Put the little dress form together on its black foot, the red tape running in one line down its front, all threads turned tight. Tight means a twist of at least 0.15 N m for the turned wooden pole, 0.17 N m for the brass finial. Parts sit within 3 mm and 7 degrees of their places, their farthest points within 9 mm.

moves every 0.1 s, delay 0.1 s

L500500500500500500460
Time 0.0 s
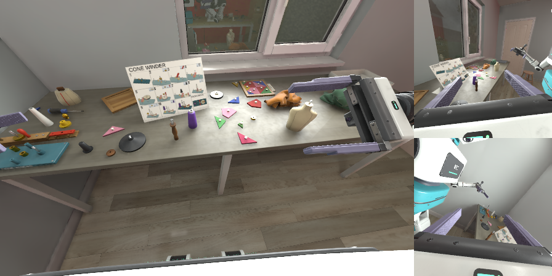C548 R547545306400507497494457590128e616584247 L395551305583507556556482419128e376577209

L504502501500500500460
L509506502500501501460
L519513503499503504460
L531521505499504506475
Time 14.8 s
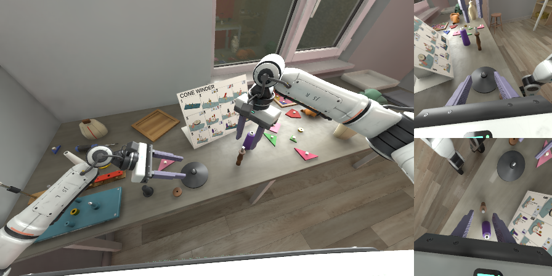C548 R537603335500600499432501574056e598551295 L476621320579559518522500402067e388590241

hold
hold
hold
R500505500 L501503500
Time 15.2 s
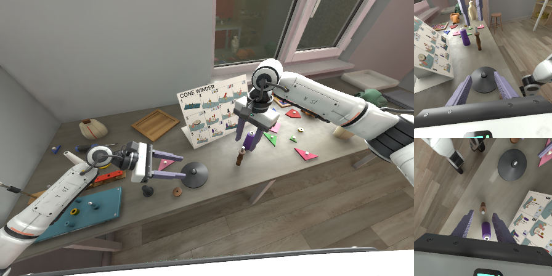C548 R537604336500600500432500574056e598551295 L475621320579559518522500402067e388590241

R500512500 L503508500
R500523500 L505515500499501500500
R499532499501500500500 L507520500
R499536500 L508524502
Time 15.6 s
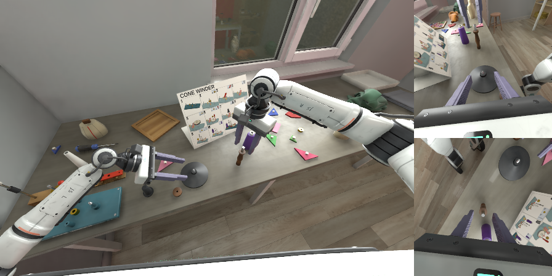C548 R536614335500600500432500574056e598555294 L478627320579559517521500402067e390592241

R500536500 L508525502
R500531500 L506519501
R499524500 L503512500
R500515500 L501507500
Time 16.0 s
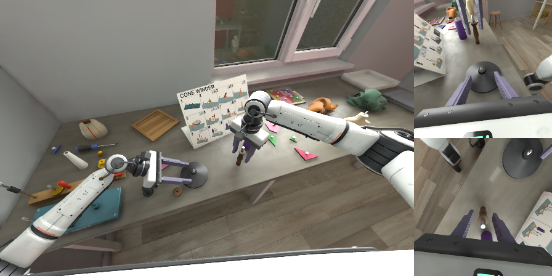C548 R536628336500600500432500574056e598560292 L480635321579558517521500402067e394594241

R500508500 L501507499
hold
hold
R500500501500500500460
R500500501500500500460
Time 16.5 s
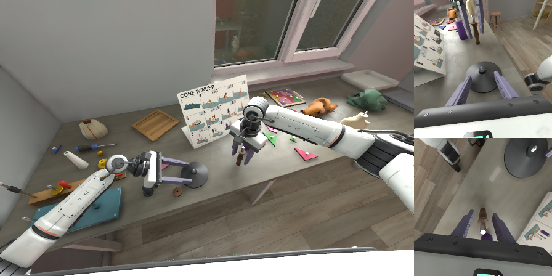C548 R536630336500600500432500574056e598561292 L480635321580558517521500402067e394595242

R500500501500500500460
R500500500500500500460
R500500500500500500473
hold
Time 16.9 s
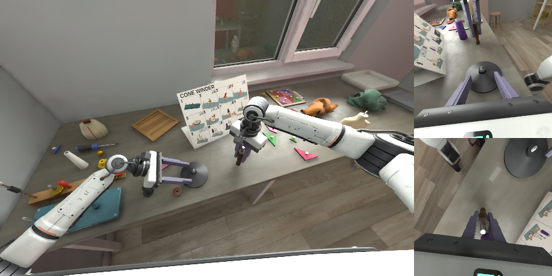C548 R536630336500600501432500574027e598561292 L480635321580558517521500402067e394595242

R500500501
hold
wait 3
R500495501
R499489500
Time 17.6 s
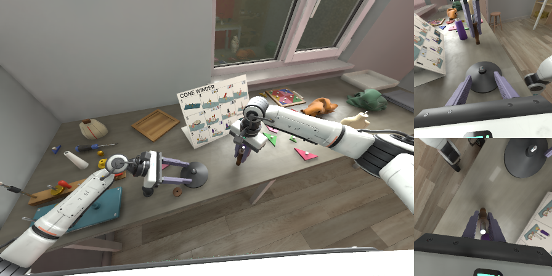C548 R536629336500600501432500574027e598561292 L480635321580558517521500402067e394595242

R494480499500499500500
R488474496499496500500
R476474493499489500500
R467478491500484500500
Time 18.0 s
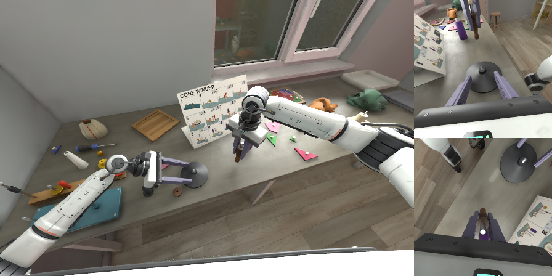C548 R530618334500600500426499568027e595557295 L480635321580558517521500402067e394595242

R462483490500482500500
R460487490500481500500
R460488489500481500500
R459488489500481500500
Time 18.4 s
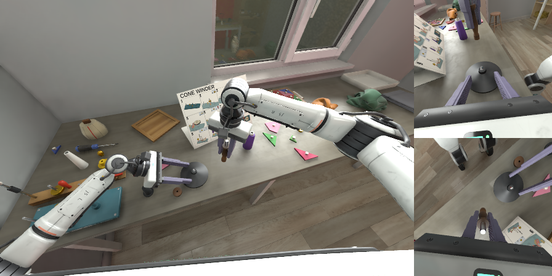C548 R515612330500600501412500547027e585555300 L480635321580558517521500402067e394595242

R459489489500481501500
R459490490500481501500
R460491490500482500500
R462492490500484500500
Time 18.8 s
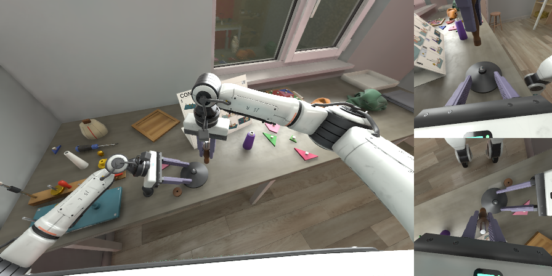C548 R497607325500600501402500520027e571552305 L480635321580558517521500402067e394595242

R472496492500489501500
R483499496500494501500
R492501499500497501500
R497502500
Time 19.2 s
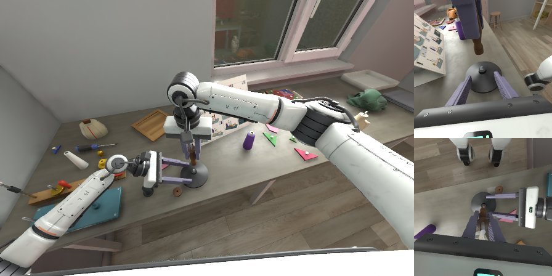C548 R486606322499600501400499505027e559550306 L480635321580558517521500402067e394595242

R500503501
hold
hold
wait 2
R500504501
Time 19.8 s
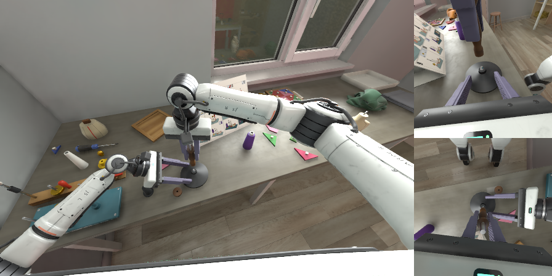C548 R485606322499600501400499504027e559550306 L480635321580558517521500402067e394595242

R500509501
R500517501
R500522501
R500522501e500514496
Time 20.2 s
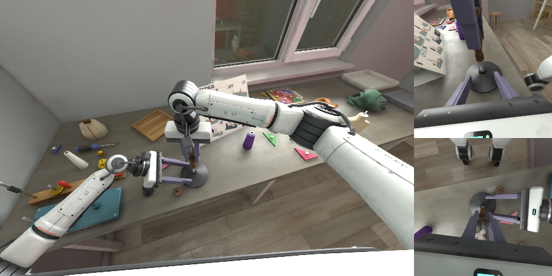C548 R485613322499600501400499504027e559553305 L480635321580558517521500402067e394595242

R500518501
R500513500
R500509500
R500506500
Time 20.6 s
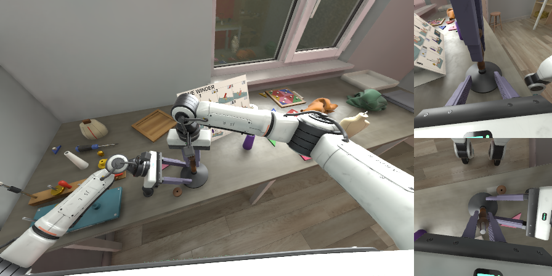C548 R485620322499600501400499504027e559557304 L480635321580558517521500402067e394595242

R500504501
R501502500500500499500
R501502500
hold
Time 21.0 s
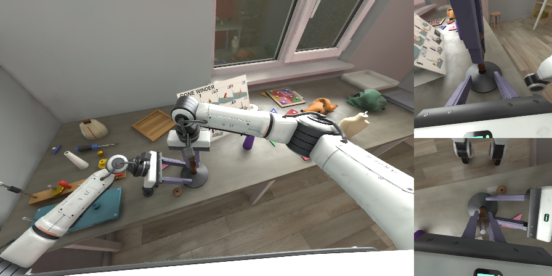C548 R485620322499600501400499504027e559558304 L480635321580558517521500402067e394595242

hold
R501502500500513500500
R500502500500528500500
R500502500500540500500
R500502500500549500500
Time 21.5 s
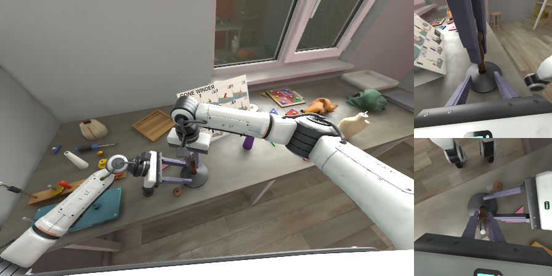C548 R485620322500600501409499540027e558559304 L480635321580558517521500402067e394595242

R500502500500552501500
R499502500500553501500e498513495
R499502500500553501500
R499502501500553501500
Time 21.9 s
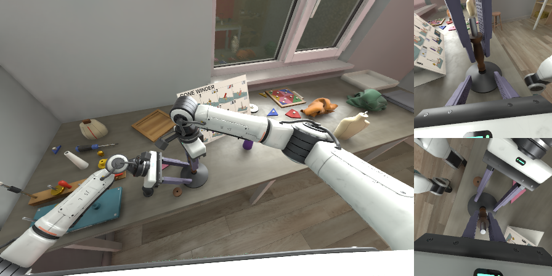C548 R485620322500600501456499590027e557562303 L480635321580558517521500402067e394595242

R499502501500553501500
R499502501500553502500e501505498
R499502501500553502500
R499502501500553501500e500502499
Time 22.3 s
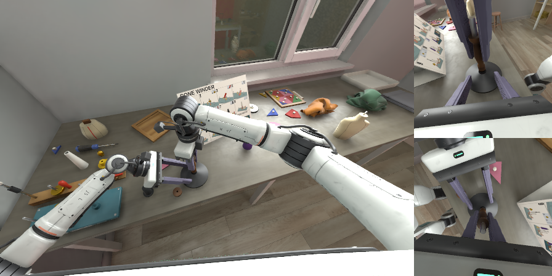C548 R485620322500600501534499594027e556565301 L480635321580558517521500402067e394595242

R500502501500553501500e500500500
R500502502500553501500
R500502502499553501500e500500500
R500501502499553501500
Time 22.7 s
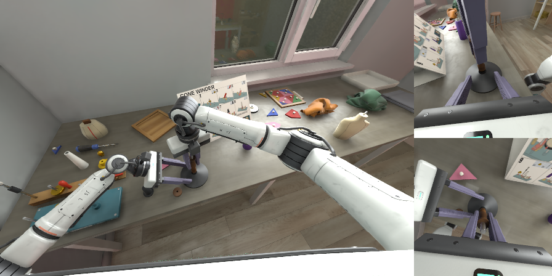C548 R485621323500600501595499532027e556566301 L480636321580558517521500402067e394595242

R500501502499553501500e502499501
R500501502500554502500
R500501502500554502500e503500500
R500501502500553502500e503499500
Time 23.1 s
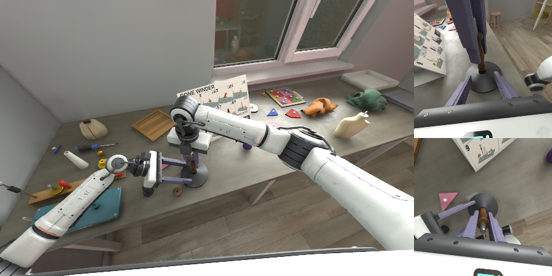C548 R486620322500600501593500463027e556566301 L480635321580558517521500402067e394595242

R500501502500553501500
R500501502500553501500
R501501501500553502500
R501501501500552501500
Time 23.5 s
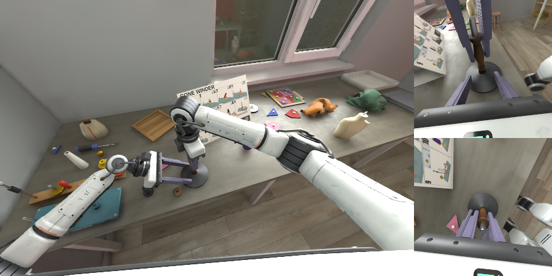C548 R486621322500600500538500408027e556568300 L480635321580558517521500402067e394595242

R501501501500544501500
R500501501501533501512e489524485
R501501501500519500500e486524484
R501501501500507500500
